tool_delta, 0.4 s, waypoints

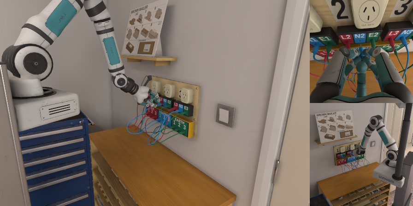R 8 286 1046, 71 59 39, -15 67 -73, 17, tips 0 -18 147, 17 -5 147, 4 9 145, 12 -17 93, -9 0 144. Camera 593, 0 26 97, 100 -2 0

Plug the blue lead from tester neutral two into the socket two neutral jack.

R501497510500500500497t500500500i500500500m491492493r500500500l512507491
